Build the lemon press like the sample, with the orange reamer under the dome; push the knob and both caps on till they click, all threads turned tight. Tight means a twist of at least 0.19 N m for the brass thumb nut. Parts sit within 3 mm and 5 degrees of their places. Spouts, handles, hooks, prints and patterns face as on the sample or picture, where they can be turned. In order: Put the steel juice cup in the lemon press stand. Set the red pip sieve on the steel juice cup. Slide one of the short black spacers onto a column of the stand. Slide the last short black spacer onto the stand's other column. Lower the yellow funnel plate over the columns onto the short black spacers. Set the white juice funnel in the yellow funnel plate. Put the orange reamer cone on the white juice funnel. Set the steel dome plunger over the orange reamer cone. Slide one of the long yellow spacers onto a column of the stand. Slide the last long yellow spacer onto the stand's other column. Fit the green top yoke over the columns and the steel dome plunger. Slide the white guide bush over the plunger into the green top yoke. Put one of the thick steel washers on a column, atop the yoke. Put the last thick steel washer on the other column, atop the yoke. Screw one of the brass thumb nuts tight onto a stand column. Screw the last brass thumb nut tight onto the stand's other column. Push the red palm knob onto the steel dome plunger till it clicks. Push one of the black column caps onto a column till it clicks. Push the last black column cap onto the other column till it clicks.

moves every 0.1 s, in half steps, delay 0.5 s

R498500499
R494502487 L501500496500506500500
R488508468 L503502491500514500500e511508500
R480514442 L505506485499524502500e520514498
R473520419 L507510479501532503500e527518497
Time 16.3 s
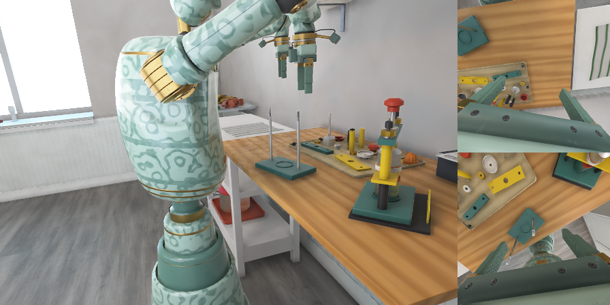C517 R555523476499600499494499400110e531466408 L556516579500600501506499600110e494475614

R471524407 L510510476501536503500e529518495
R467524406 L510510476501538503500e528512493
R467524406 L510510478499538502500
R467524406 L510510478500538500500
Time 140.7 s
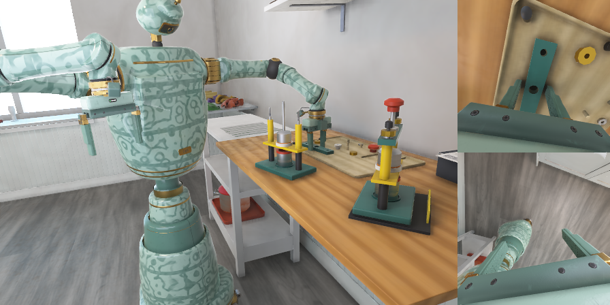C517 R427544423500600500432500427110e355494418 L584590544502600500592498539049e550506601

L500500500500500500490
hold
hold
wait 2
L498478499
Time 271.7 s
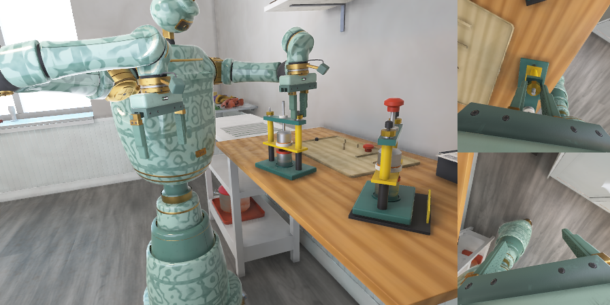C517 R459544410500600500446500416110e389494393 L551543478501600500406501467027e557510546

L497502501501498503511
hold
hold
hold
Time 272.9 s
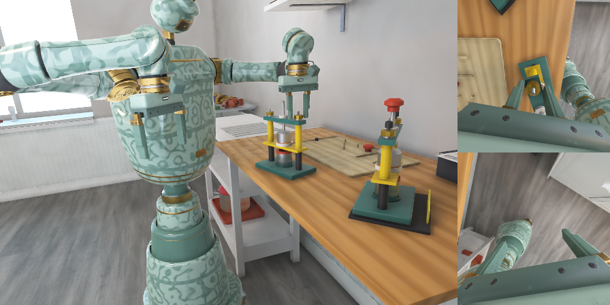C517 R459544410500600500446500416110e389494393 L551544478501600500403501474038e558506547

L500498500500390500500
L499498502500390500500
L499498502500390500500
L499498502500390500500
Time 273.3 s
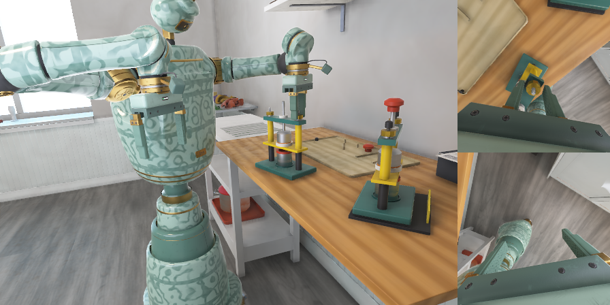C517 R459544410500600500446500416110e389494393 L551544478501600499453500412038e558498549

L500498500500392500500
L500500500497392501500
L500500500498404499500
L499498502500444500500
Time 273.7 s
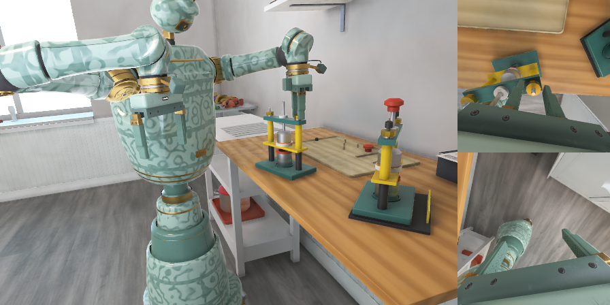C517 R459544410500600500446500416110e389494393 L551544478501600500533499406038e557490550

hold
hold
L500498500500500500462
hold
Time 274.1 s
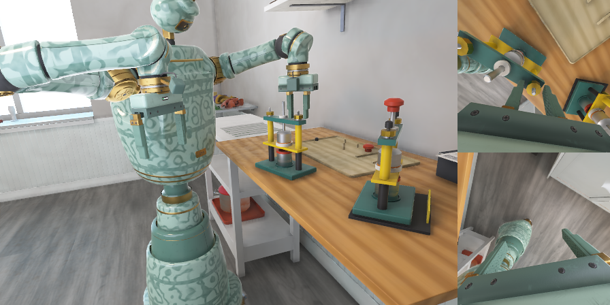C517 R459544410500600500446500416110e389494393 L551544478502600499591498458038e555483550

hold
hold
L499500502500502500500
L499500502500532500500
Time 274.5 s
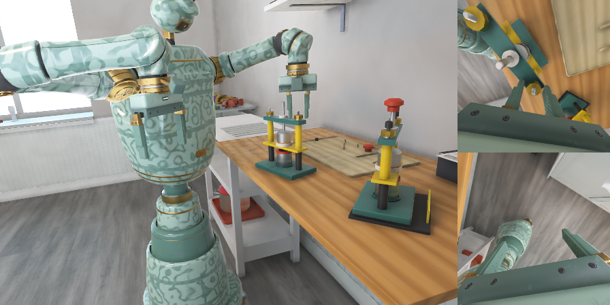C517 R459544410500600500446500416110e389494393 L551544478502600500596498473038e555482550

L499500502500574500500
L499500502500598500500
L500500500500604500500
L500500500500604500500
L500500500500604500500
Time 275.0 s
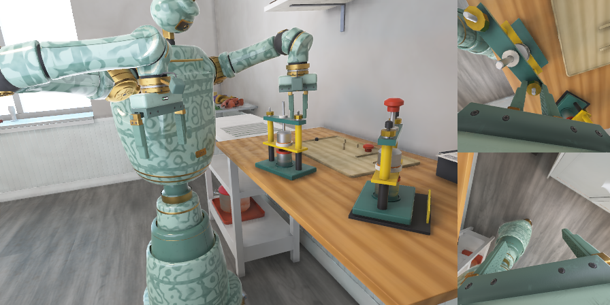C517 R459544410500600500446500416110e389494393 L551543478501600500595498470027e555483550

L500500500500604500500
L500500500501606498500
L500500500501606498500
L500500500501604498500
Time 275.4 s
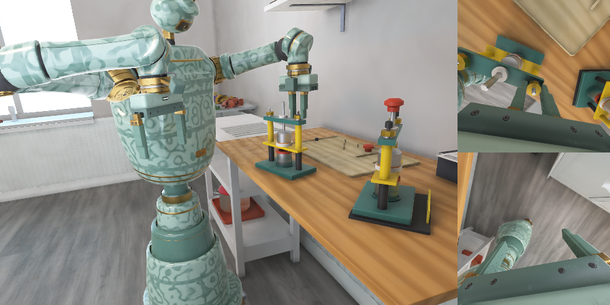C517 R459544410500600500446500416110e389494393 L551544478501600499552499415027e557491550

L500498500501604498500
L500498500501604498500
L500498500501604498500
L498498499501606498500
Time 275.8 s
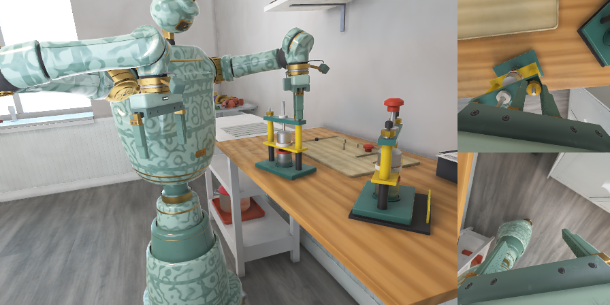C517 R459544410500600500446500416110e389494393 L551544478501600499477499403027e558498549

L498498499501606498500
L498498499501604498500
L498498499501604498500e498514495
L498498499499606497500
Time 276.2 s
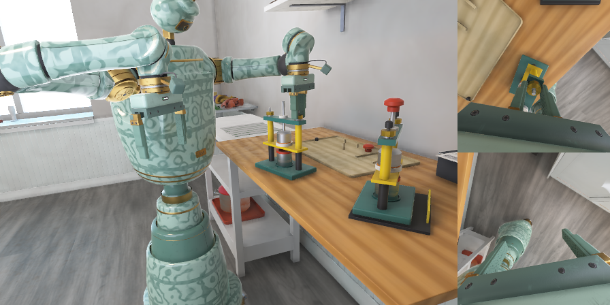C517 R459544410500600500446500416110e389494393 L551544478500600500415500447027e558505548

L498498499499606497500
L498498499499604497500
L498498499498574499500
L499498502500496500500
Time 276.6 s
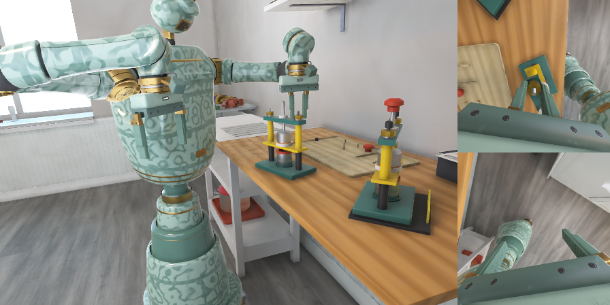C517 R459544410500600500446500416110e389494393 L551544478500600500402500522027e557511546

hold
hold
hold
hold
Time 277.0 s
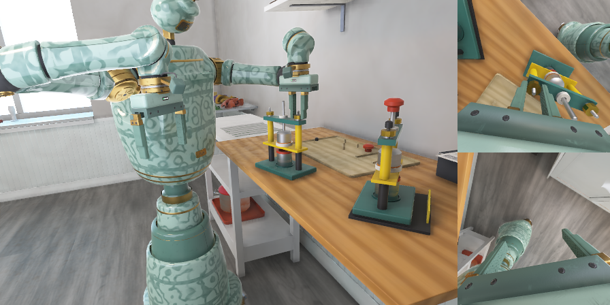C517 R459544410500600500446500416110e389494393 L551544478501600500443500582027e556516544

L499498502502508501500
L499498502500518500500
L499498502500516500500
hold
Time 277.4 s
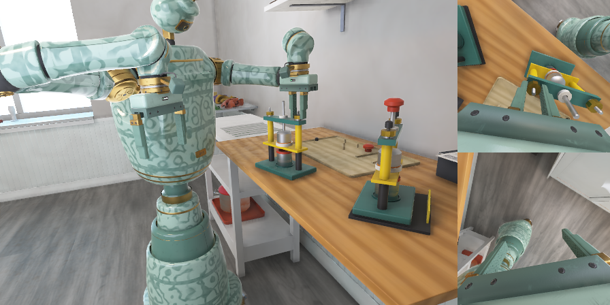C517 R459544410500600500446500416110e389494393 L551544478501600500437500578026e556515545

hold
L499498502500500500500
hold
hold
hold
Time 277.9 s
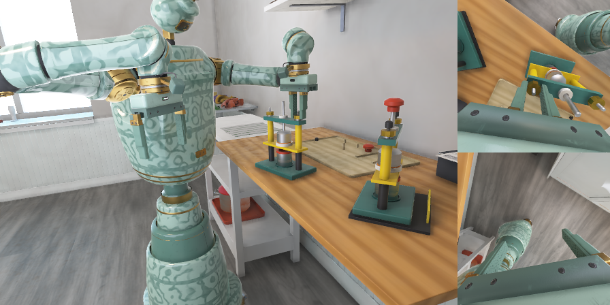C517 R459544410500600500446500416110e389494393 L551544478501600500443500582026e556515545

L499498502500500500511
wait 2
L503484503
L508466507500496500518
L522476516499482502500
L538502526497470503500
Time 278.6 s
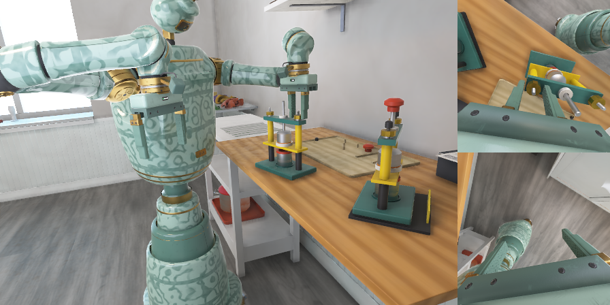C517 R459544410500600500446500416110e389494393 L551543478501600500443500582037e556515545

L549522530496464505500
L553526531496462505500
L551526530494462504500
L548526532492462504500
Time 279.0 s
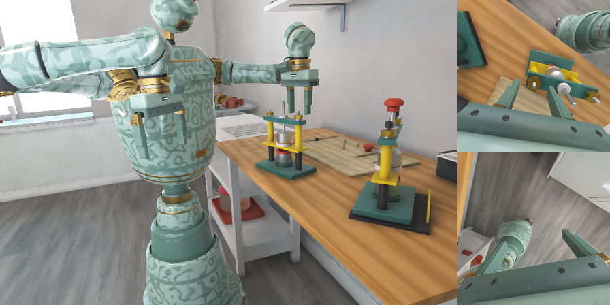C517 R459544410500600500446500416110e389494393 L553539479500600500438500579055e557511547

L548526532494462504500
L551526530495462502500
L551526530493464502500
L551526530493464502500
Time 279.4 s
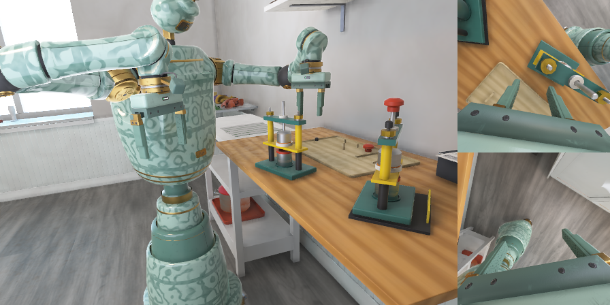C517 R459544410500600500446500416110e389494393 L564544486497600496419500559055e558516555

L551526530494462500500
L553526531494462500500e493528525
L551526530494462500500
L552526533494462500500
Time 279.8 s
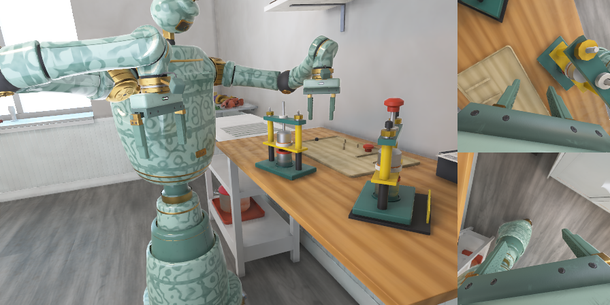C517 R459544410500600500446500416110e389494393 L575550493496599490406500534055e558522563

L551524530494462500500
L553526531494462498500
L553526531492462497500
L553526531492464497500
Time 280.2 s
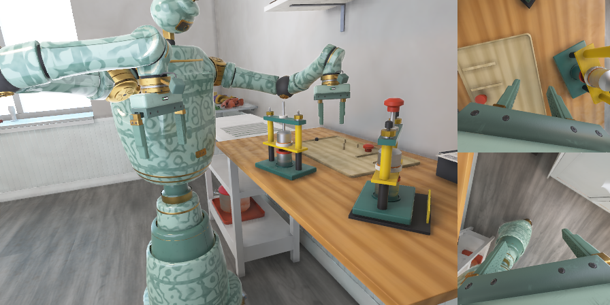C517 R459544410500600500446500416110e389495393 L587556499499599485400500506055e557527568

L552524533495464496500
L552524533495462496500
L553526531493462495500
L555526532493462495500
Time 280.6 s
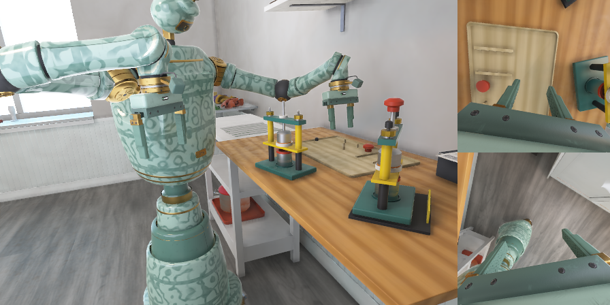C517 R459544410500600500446500416110e389495393 L598562506505598480403500477055e555530573

L554526534495462496500
L552524533496462494500
L553524531496462494500
L553524531496464494500
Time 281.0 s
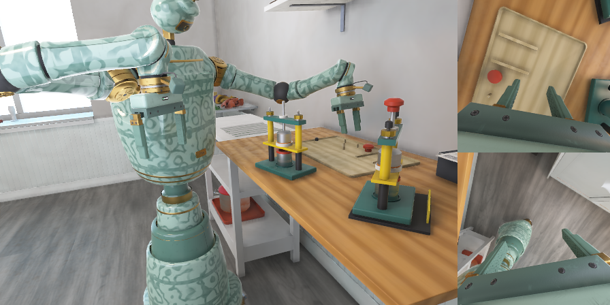C517 R459544410500600500446500416110e389495393 L610568513513597478413501451055e554533576

L544520526496470494500
L533516520498476495500
L521508514499484497500
L510502508499492497500
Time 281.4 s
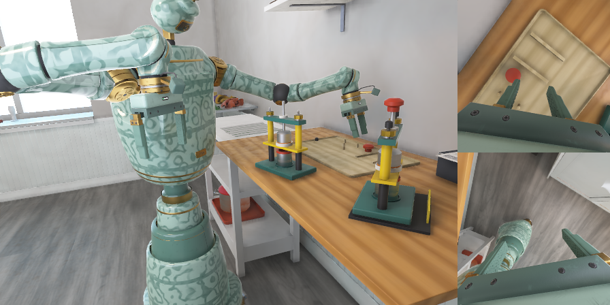C517 R459544410500600500446500416110e389495393 L621573520522595480430501429055e554534576

L505500504
hold
L500500500
hold
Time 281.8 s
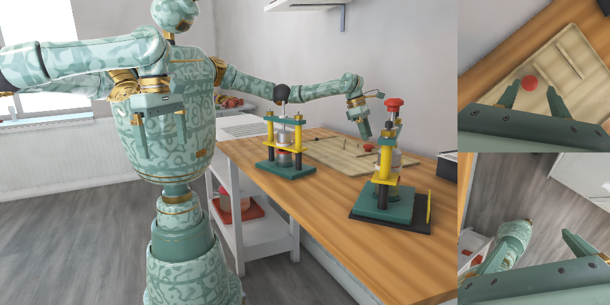C517 R459544410500600500446500416110e389495393 L629577525528594482444501417055e554534575

hold
hold
L500516500500498500500
L500534500500496500500
L500540500
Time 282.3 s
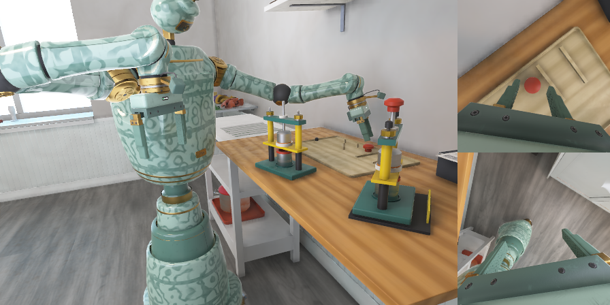C517 R459544410500600500446500416110e389495393 L630577526529594482445501417055e554534575

L500534500
L498520499
hold
hold
L499498502500498500460
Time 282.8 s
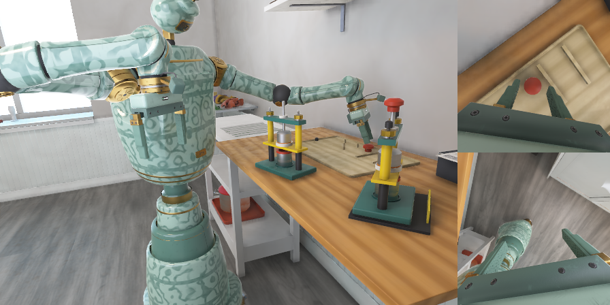C517 R459544410500600500446500416110e389495393 L630582526529594483446501416055e553536574

L499498502500498500460
L499498502500500500460
L500498500500500500490
L500498500500500500490
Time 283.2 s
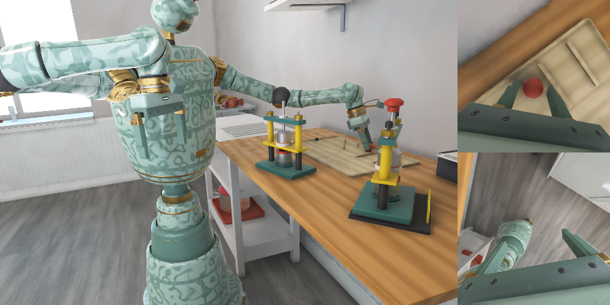C517 R459544410500600500446500416110e389495393 L630586525529594483446501416055e553537574

L498500499500500500490
hold
hold
hold
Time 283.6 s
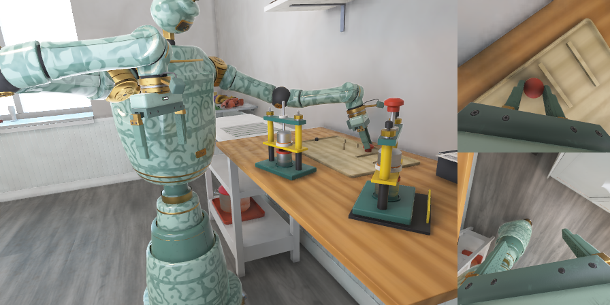C517 R459544410500600500446500416110e389495393 L630586526529594483447501415038e553537574

hold
L496474501
L486448497
L458436485
L429436477500502500500
L413436471
L408438472
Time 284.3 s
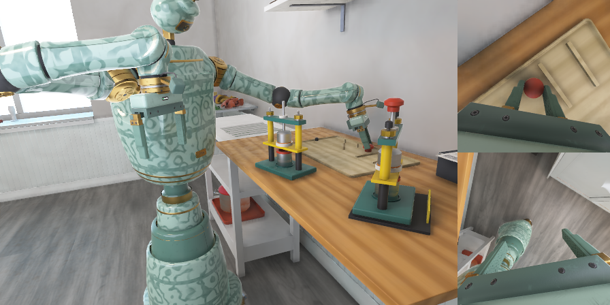C517 R459544410500600500446500416110e389495393 L629584526529594483447501415038e553536575

L409440470
L409440470499502502500
L409438470
L409438470
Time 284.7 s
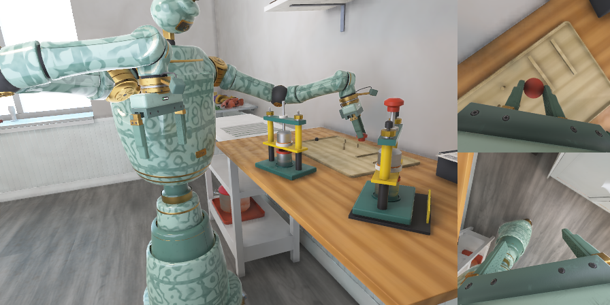C517 R459544410500600500446500416110e389495393 L617570521530594483447502416038e552535582

L409438470
L409440470
L409440470501502503500
L409438470
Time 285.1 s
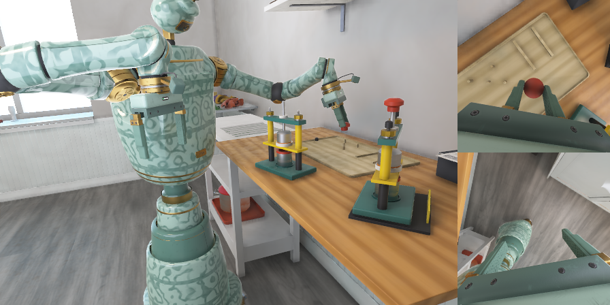C517 R459544410500600500446500416110e389495393 L597557515530593482446501416038e553531586

L409436470499502502500
L409436470
L409438470
L409438470
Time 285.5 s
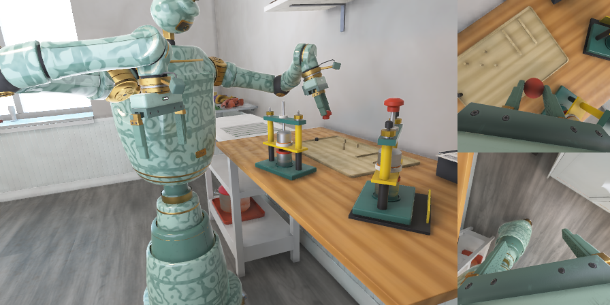C517 R459544410500600500446500416110e389495393 L578544508530594482446501416038e556522584

L407440470e503422444
L411446471
L428470477
L448494484500502500500
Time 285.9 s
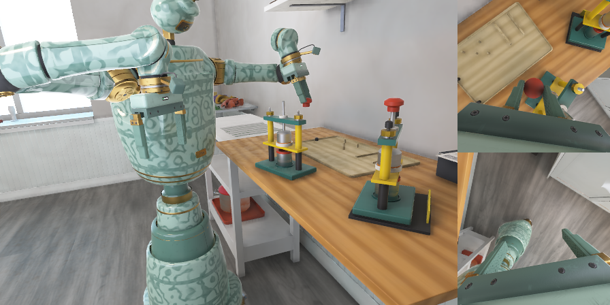C517 R459544410500600500446500416110e389495393 L559531502530593481445500417038e560507577

L473508493
L492512497
L498508499
hold
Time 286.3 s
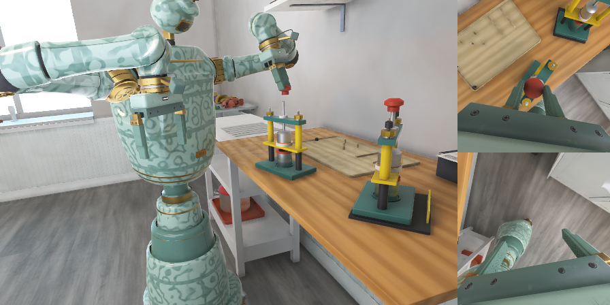C517 R459544410500600500446500416110e389495393 L542521496530594481445500417038e559492566

hold
hold
hold
hold
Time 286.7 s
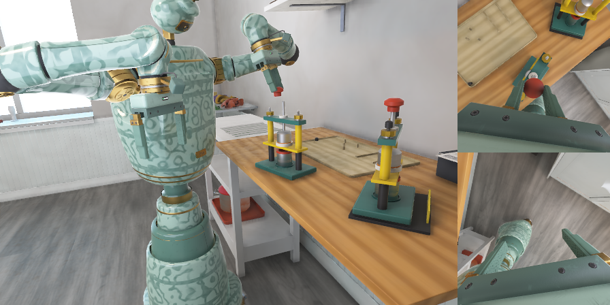C517 R459544410500600500446500416110e389495393 L538523494529594480444500417038e559492563

hold
L502500501
L505504498
L508504496
L508504494
L508504494
L508506496
L508506496
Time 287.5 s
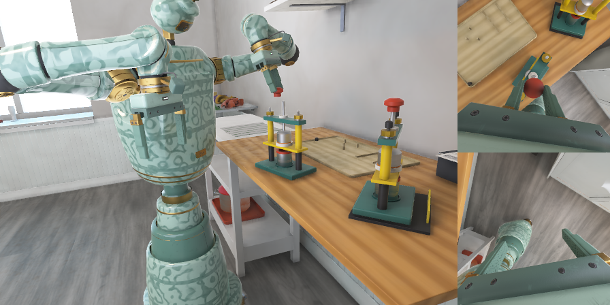C517 R459544410500600500446500416110e389495393 L538523494529594480444500417038e559493563

L508506494
L506504494
L503506497
L503508499
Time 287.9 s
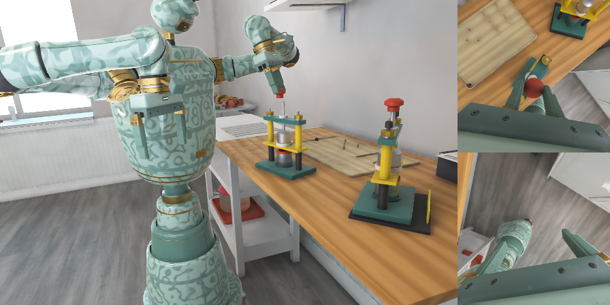C517 R459544410500600500446500416110e389495393 L540524493529594480444500417038e560494563

L502510501
L500510500
L498510499
L500510500
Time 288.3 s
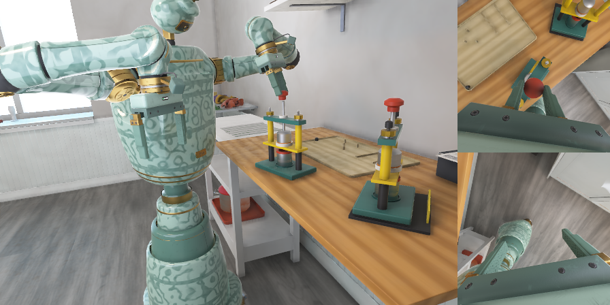C517 R459544410500600500446500416110e389495393 L542526492529594480444500417038e560496562

L500512500
L499512502
L499514502
L500500500
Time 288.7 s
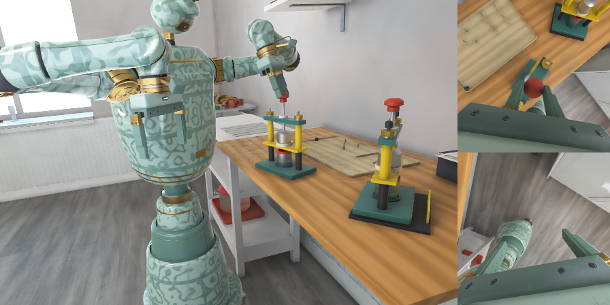C517 R459544410500600500446500416110e389495393 L542528492530593480444500417038e560498562

hold
hold
hold
hold
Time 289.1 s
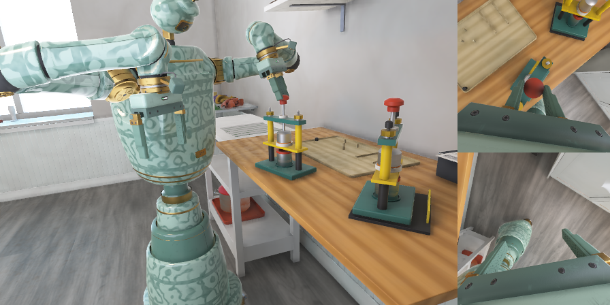C517 R459544410500600500446500416110e389495393 L542529492530593480444500417038e560499563

hold
L499506502
L499512502
L499518502
L500522500
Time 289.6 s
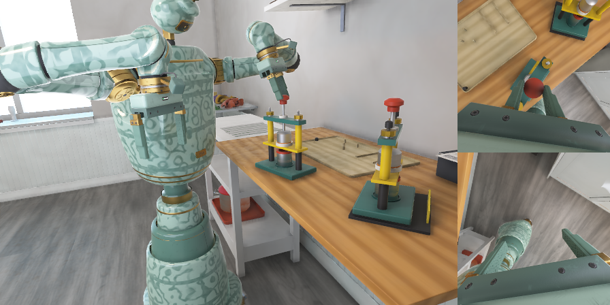C517 R459544410500600500446500416110e389495393 L542529492530593480444500417038e560499563

L500524500
hold
hold
L500530500
L500536500
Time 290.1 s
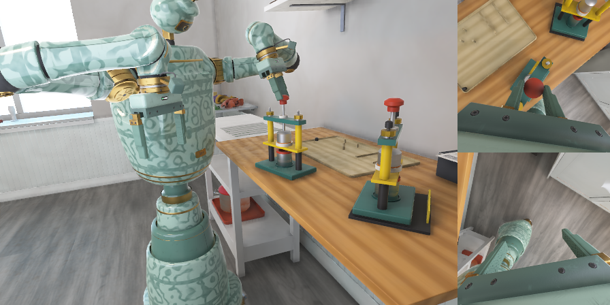C517 R459544410500600500446500416110e389495393 L542529492531593479444500417038e560499563

L500536500
hold
hold
L500526500
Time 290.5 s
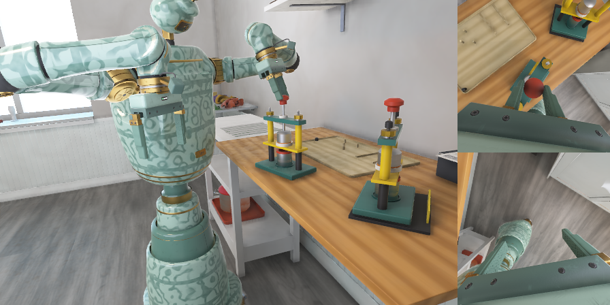C517 R459544411500600500446500416110e389495393 L542529492531593479444500417038e560499563

L500516500
L500506500
L499498502
L499496502
hold
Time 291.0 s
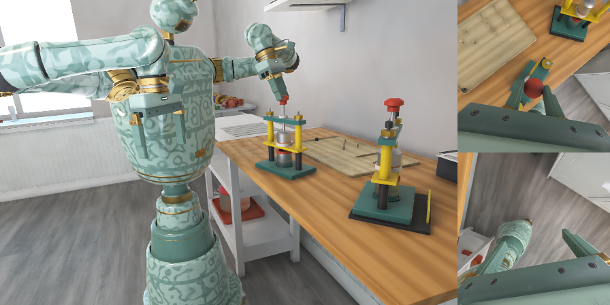C517 R459544411500600500446500416110e389495393 L542529492532592479444500417038e560499563

hold
hold
L500498500500500500511
hold
